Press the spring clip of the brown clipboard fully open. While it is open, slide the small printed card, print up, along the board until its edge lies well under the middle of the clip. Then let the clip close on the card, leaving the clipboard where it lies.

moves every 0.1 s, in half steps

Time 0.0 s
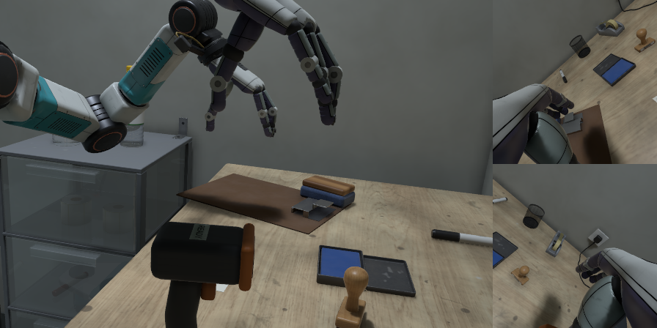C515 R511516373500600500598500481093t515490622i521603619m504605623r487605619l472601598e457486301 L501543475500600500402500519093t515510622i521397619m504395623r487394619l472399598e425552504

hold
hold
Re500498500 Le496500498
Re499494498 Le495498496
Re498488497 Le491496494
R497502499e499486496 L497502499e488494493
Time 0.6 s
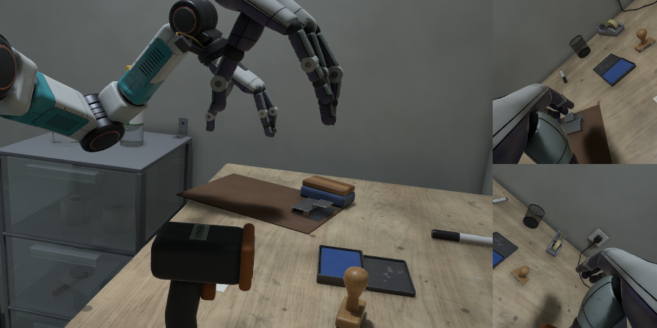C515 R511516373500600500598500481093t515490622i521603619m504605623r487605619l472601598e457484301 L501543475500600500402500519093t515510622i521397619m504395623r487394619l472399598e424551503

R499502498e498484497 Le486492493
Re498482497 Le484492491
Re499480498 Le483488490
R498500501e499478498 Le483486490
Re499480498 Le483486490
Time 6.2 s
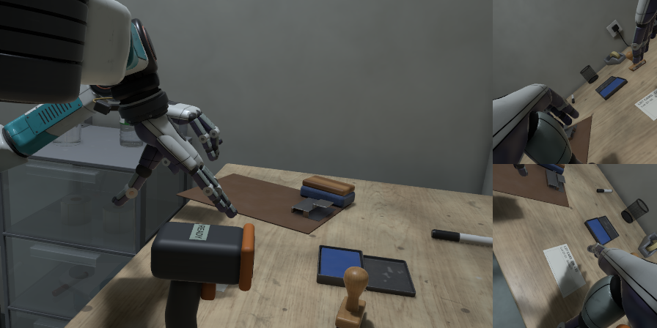C515 R475564412476597494594525525093t515490622i527640592m504650597r482642593l462621581e465499326 L482558468543590490412544520061t515496622i521419623m504421623r488422620l472412605e373567464

R490582510e481616508 Lt500489500i500510500r500505500
R491564508e478594507 Lt500489500m500506500r500505500l500507502
R496536505e486552505 Lt500490500i500505500m500504500r500503500l501508502
Re496516501 Lt500490500r500503500l501505501
Lt500499500l500505501
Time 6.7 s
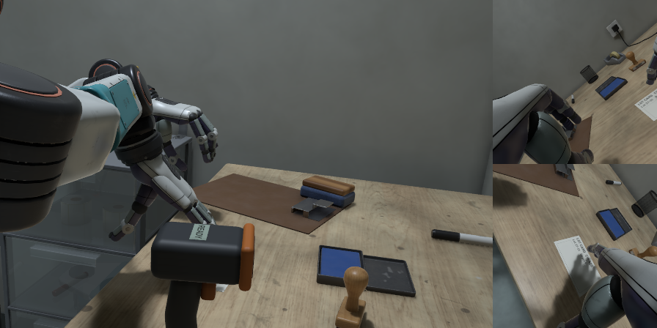C515 R474575414476597494594525525093t515490622i527640592m504650597r482642593l462621581e462519327 L482558468543590490412544520036t515480622i521429623m504429623r488429620l473423607e373567464

R499498498 Lt501491498i500508499m500504499l500504500
Lt500499500i500501500m500500499l500501500
Lt500496500i500499500l500502500
R497510499e494514499 Lm500498500
R493530500e486540500
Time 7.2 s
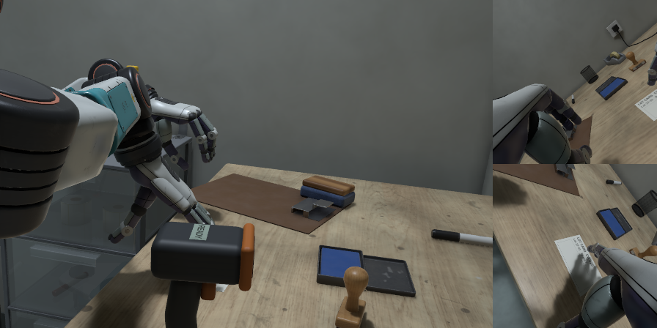C515 R474577414476597494594525525093t515490622i527640592m504650597r482642593l462621581e461520327 L482558468543590490412544520031t515476622i521430623m504429622r488429620l472427608e373567464

R490540500e478554500
R494536499e477554499
R498528501e481540501
R498526501
R498518501
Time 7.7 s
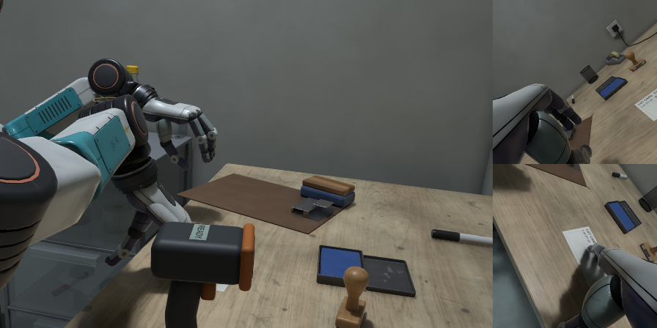C515 R473586414476597494594524525093t515490622i527640592m504651596r482642593l462621581e456532327 L482558468543590490412544520031t515476622i521430623m504429623r488429620l472427608e373567464

Rm500502497
Rm501503495
Rm501504493
Rm501504494
Rm500502497
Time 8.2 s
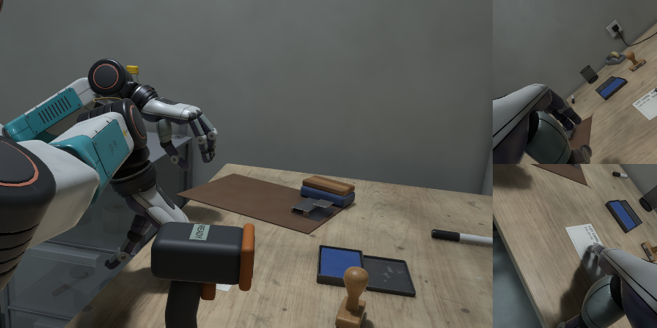C515 R472587414476597494594524524093t515490622i527640592m505656588r482642592l462621581e456532327 L482558468543590490412544520031t515476622i521430623m504429623r488429620l472427608e373567463

Rm500497504
R490500510m499494508e494514509 L491506497498500494500
R469500526m499494509e484534526 L473518492497502485500e448500458
R451500538m500489513e483532538 L455530487494504477500e410482450
R443500544m502488514 L447536485491504470500e388462453
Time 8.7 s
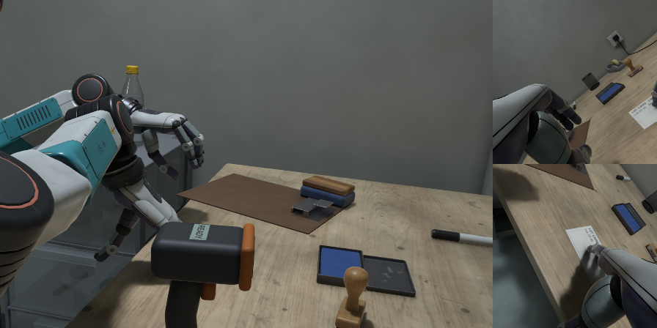C515 R467586419477597494594524524093t515490622i527640592m503653593r482642592l462621581e454537332 L477561466551585488417553520031t515476622i521430623m504429623r488429620l472427608e362566456

R441502545m503486516e484524547 L441540484491502465500e390452451
R441504545499498503500m505486514e472538548 L441544487490500468500e414462437
R444504543m507486514e472532548 L441544487490502468500e450484416
R449504539m508489510 L444544485491504465500e474498409
R456506532m508492507 L449550479491504465500e491504419
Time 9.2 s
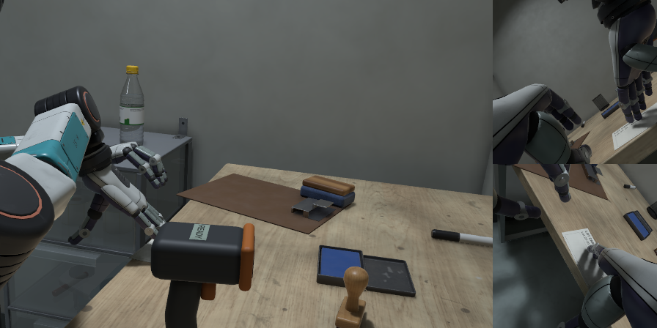C515 R452585431479598495594522524093t515490622i527640592m506647600r482642592l462621581e448543344 L460574461577561479441579515031t515476622i521430623m504429623r488429620l472427608e343558436

R462508526m506495504e482516531 L455558473492504467500e501508437
R470508520m503498502e481520522 L466562468491502470500e506508459
R482506512m499500500 L477560470493502476500e508508483
R493500507m495500500 L487544477496502483500e508506497
R498492504m493500501 L495520489e503502505
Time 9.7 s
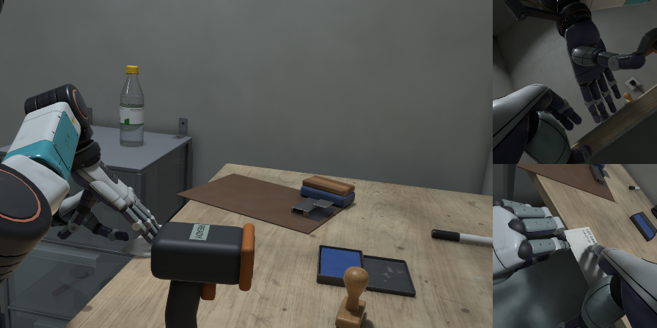C515 R447585435478597494594523525093t515490622i527640592m505650596r482642592l462621581e445546350 L453587454588540475461591511031t515476622i521430623m504429623r488429620l472427608e344560426

R501476502m493497503
R503454501m496498503
R502454499m502500500 L500498500500500500500
R500476500m504502498
Rm504502498 L500500500
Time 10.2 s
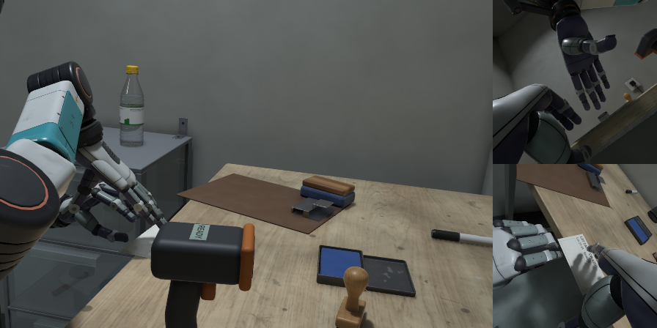C515 R447578435476597494594525525093t515490622i527640592m503649598r482642592l462621581e447543351 L453587453588540475461591511031t515476622i521430623m504429623r488429620l472427608e344560427

hold
hold
R503472486e513484491
R506446469e535456476 L501498497
R509442446e551434454 L513498487e498498511
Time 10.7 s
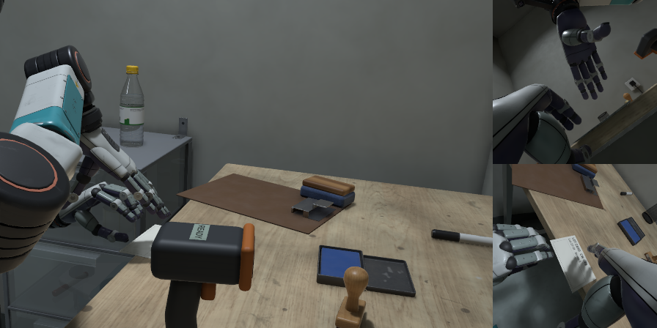C515 R448570430476597494594524525093t515490622i527640592m504650597r482642592l462621581e450539349 L454587453588540475461591511031t515476622i521430623m504429623r488429620l472427608e344560426

R514450428e555422431 L524500474500502500500e496498519
R515452419e550412420 L528498469e497498521
R514452421e540408420 L528496469e499498520
R511460430e527424429 L524496472e500498522
R509470446e516436446 L522494475e500498522
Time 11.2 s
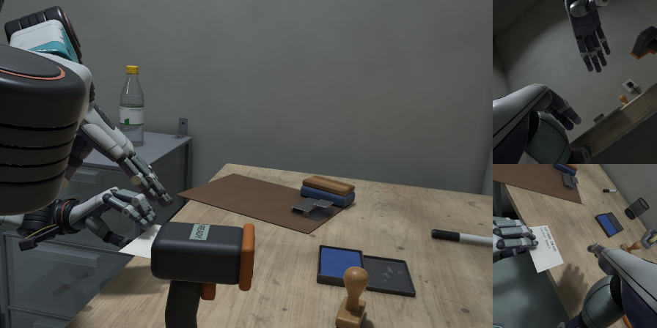C515 R452558410477597494594524525093t515490622i527640592m504650597r482642592l462621581e462517329 L461587445588540474461591511031t515476622i521430623m504429623r488429620l472427608e344559432

R504482471e509460470 L513496487
hold
hold
hold
Lt500498500i500502500m500501500r500502500l500503500
Lt500494500i500505500m500504500r500505500l500506500
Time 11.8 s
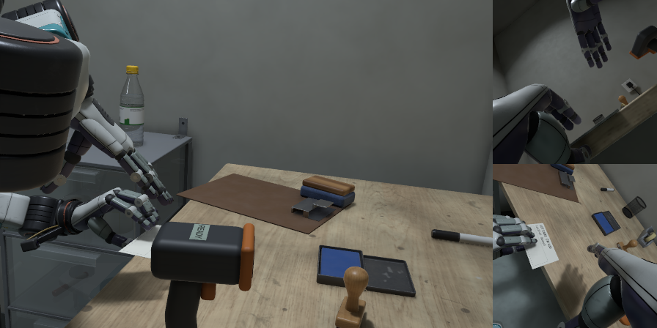C515 R453557408476597494594525525093t515490622i527640592m504650597r482642592l462621581e463512325 L462586444588541474461591511031t515476622i521430623m504429623r488429620l472428608e344559433

Li500505500r500505500l500507500
Lt500495500i500506500m500504501r500505500l500506500
Lt500495500i500506499m500504500r500505500l500505500
Lt500496500i500505499m500505500r500505500l500504500
Lt499495500i500504499m500505500r500505500l500504500
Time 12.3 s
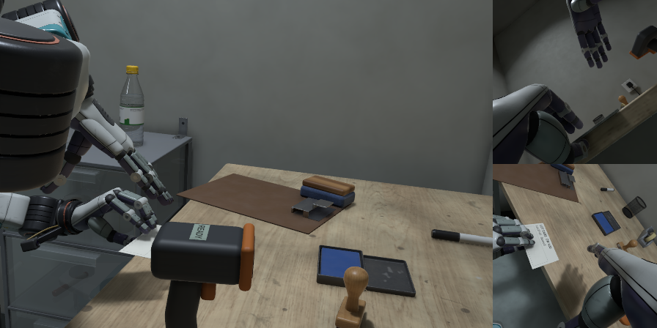C515 R453557408476597494594525525093t515490622i527640592m504650597r482642592l462621581e463512325 L462586444588541474461591511015t516467622i521439622m504436623r488438620l472437608e344559433

Lt499496500i500501500m500505500r500505500l500504500
Lt500496500m500505500r500505500l500504500
Lt500495500m500505500r500505500l500504500
Lt500495500i500502500m500505500r500506500l501505499
Lt500495500i500504499m500505500
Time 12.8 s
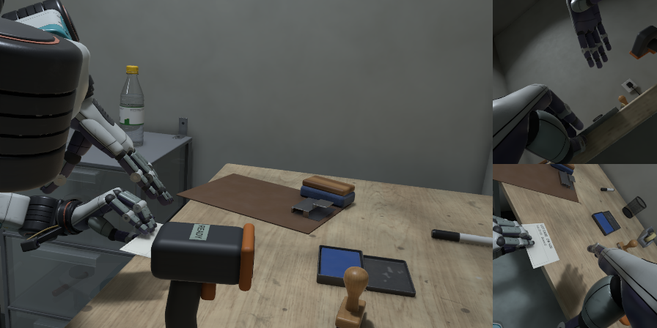C515 R453557408476597494594525525093t515490622i527640592m504650597r482642592l462621581e463512325 L462586444588540474461591511003t515461622i521441622m504444623r488446620l472444607e344559433

Lt500495500i500505499m500505500
Lt500500499m500501500
Lt500500499i500503499m500500499
Lt500496499i500499500m500503499r500502500
Lt501490497i500502500m500504499r500503500l499503500
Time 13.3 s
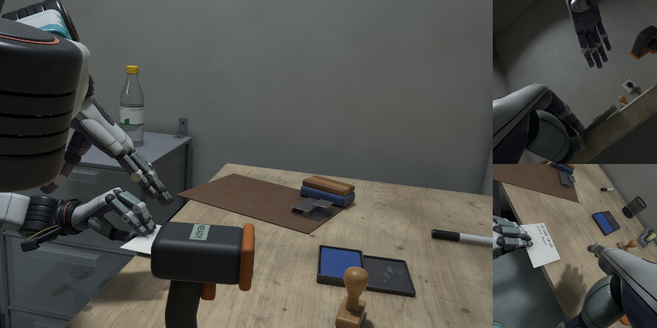C515 R453557408476597494594525525093t515490622i527640592m504650597r482642592l462621581e463512325 L462586444588540474461591511000t515460622i521446621m504445623r488448620l473446607e344559433

Lt502485494i500505498m500505498
L500494500t502483493i499507498m500506497r501504498
L502472499r501505498e486486526
L504448499e475472548
R500498500 L508434504501502502500i500508498r500502499e478472549
